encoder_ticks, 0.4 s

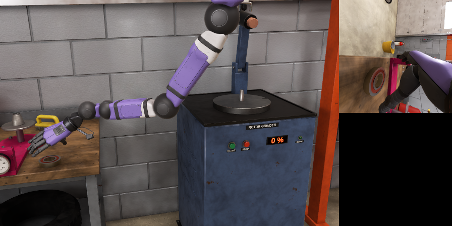R joints 29 27 65 -27 -37 -57, 645 -249 826, 45 -53 -72, 77 64 0, 93, tips 15 -27 115, 21 120 109, 4 121 112, -13 122 109, -29 116 87. Torso joints 284. Base. Camera 395 1046 1338, -19 -94 -29, -98 20 -3
2380,2355,2782,1737,1632,1403,93,15,-27,115,21,120,109,4,121,112,-13,122,109,-29,116,87,284,0,0,2048

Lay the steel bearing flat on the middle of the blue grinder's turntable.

2398,2408,2628,1749,1723,1347,93,15,-21,117,21,112,114,4,113,118,-13,114,115,-28,109,93,284,0,0,2048
